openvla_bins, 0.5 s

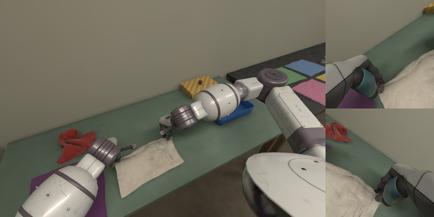R 22 148 830, 6 76 64, -45 -55 70, 0, tips 21 48 154, 33 63 155, 6 63 155. L -219 240 747, 5 76 65, 46 56 -69, 0, tips 22 -50 152, 31 -67 155, 6 -63 152. Base. Camera 773, -5 -76 -65

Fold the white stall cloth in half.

125 94 104 128 128 128 0 128 128 128 128 128 128 128 128 128 124 94 103 128 128 128 0 128 128 128 128 128 128 128 128 128 128 128 128
